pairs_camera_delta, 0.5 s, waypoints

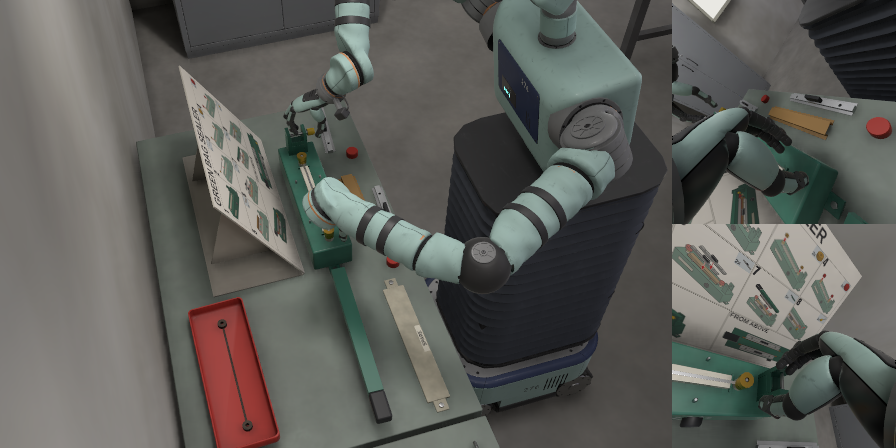R -62 -201 1604, 2 64 77, -97 -18 18, 38, tips 13 15 104, 18 64 105, 3 68 105. L 19 7 1490, 3 65 76, -15 75 -64, 35, tips 13 -16 104, 18 -63 105, 4 -64 105. Base. Camera 1245, -3 -64 -76

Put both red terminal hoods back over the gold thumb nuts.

R: position x=+52 y=-25 z=+37 rotation rx=-0.5 ry=-10.4 rz=-12.9 grip=-1 thumb thumb_x=+0 thumb_y=-1 thumb_z=+0 index index_x=+0 index_y=+1 index_z=+0 middle middle_x=+1 middle_y=-3 middle_z=+0 | L: position x=+41 y=+16 z=+9 rotation rx=-1.1 ry=-31.4 rz=-36.8 grip=+1 thumb thumb_x=+0 thumb_y=+0 thumb_z=+0 index index_x=+0 index_y=+0 index_z=+0 middle middle_x=+0 middle_y=-1 middle_z=+0 | base forward=+0 left=+0 turn_left=+0.0
